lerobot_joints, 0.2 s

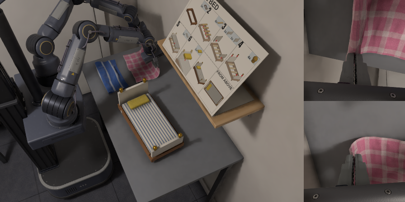R joints -49 69 -56 71 36 50 88, 615 -25 858, 26 0 -97, -97 -1 -26, 3. L joints 26 58 54 81 -76 67 -47, 614 187 857, 27 0 -96, -96 0 -27, 2. Torso joints 459. Base. Camera 138 -1022 2019, 25 54 -81, 91 -40 1
{"right_j1.pos": -48.5, "right_j2.pos": 69.5, "right_j3.pos": -56.3, "right_j4.pos": 71.3, "right_j5.pos": 36.1, "right_j6.pos": 50.4, "right_j7.pos": 88.1, "right_grip.pos": 2, "left_j1.pos": 26.1, "left_j2.pos": 57.7, "left_j3.pos": 54.0, "left_j4.pos": 80.7, "left_j5.pos": -76.0, "left_j6.pos": 66.7, "left_j7.pos": -46.7, "left_grip.pos": 2, "t1.pos": 459.3, "forward.pos": 0.0, "left.pos": 0.0, "turn_left.pos": 0.0}

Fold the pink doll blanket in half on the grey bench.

{"right_j1.pos": -51.2, "right_j2.pos": 67.9, "right_j3.pos": -55.8, "right_j4.pos": 77.7, "right_j5.pos": 37.0, "right_j6.pos": 45.0, "right_j7.pos": 86.7, "right_grip.pos": 4, "left_j1.pos": 27.9, "left_j2.pos": 56.1, "left_j3.pos": 53.6, "left_j4.pos": 85.8, "left_j5.pos": -77.4, "left_j6.pos": 64.0, "left_j7.pos": -43.6, "left_grip.pos": 3, "t1.pos": 459.3, "forward.pos": 0.0, "left.pos": -0.1, "turn_left.pos": 0.0}
